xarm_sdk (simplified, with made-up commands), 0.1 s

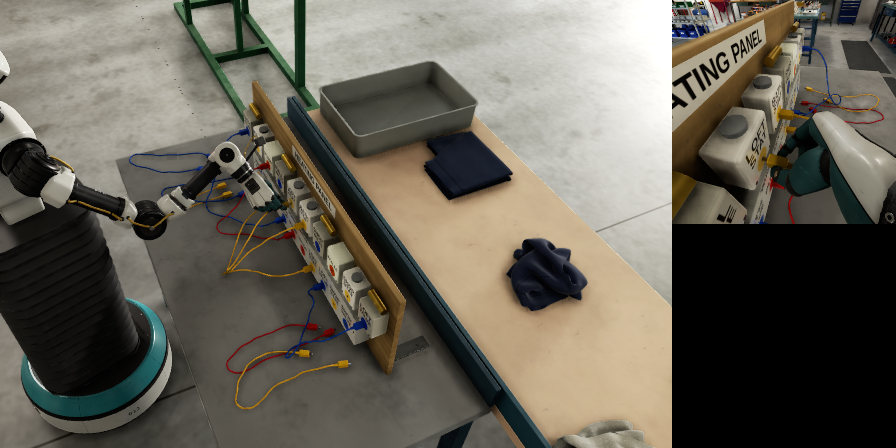R 572 -517 196, 57 -21 -80, -35 -94 0, 3, tips 16 34 124, 16 59 125, 7 45 63, -10 43 55, -22 42 51. Base. Camera -224 -1583 1506, 48 50 -72, 75 -66 4
arm.set_servo_cartesian([572.2, -516.8, 195.8, 179.8, -37.3, -20.1])
arm.set_gripper_position(31)
arm.move_thumb(15.9, 33.8, 124.2)
arm.move_index(15.6, 59.4, 125.4)
arm.move_middle(6.7, 45.2, 62.6)
arm.move_ring(-10.1, 43.1, 55.5)
arm.move_little(-22.1, 42.2, 50.8)
base.move(0.0, 0.0, 0.0)

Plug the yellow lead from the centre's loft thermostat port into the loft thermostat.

arm.set_servo_cartesian([576.1, -517.1, 195.7, 179.8, -37.2, -22.8])
arm.set_gripper_position(0)
arm.move_thumb(16.9, 43.4, 121.2)
arm.move_index(16.8, 50.0, 122.3)
arm.move_middle(6.6, 44.7, 62.8)
arm.move_ring(-10.2, 43.1, 55.1)
arm.move_little(-21.7, 42.3, 50.9)
base.move(0.2, 0.0, 0.0)
